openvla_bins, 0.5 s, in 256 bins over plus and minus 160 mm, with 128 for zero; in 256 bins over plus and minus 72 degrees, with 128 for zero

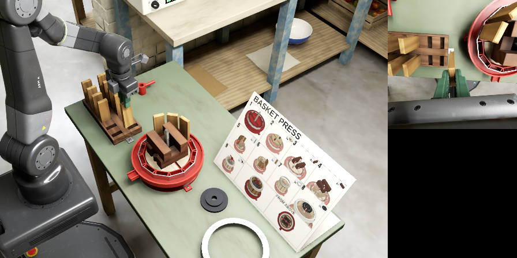R -229 -89 1419, -2 66 75, 69 55 -46, 11. Base. Camera 1210, 1 -66 -75

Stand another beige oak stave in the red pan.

179 155 106 128 121 121 0 128 128 128
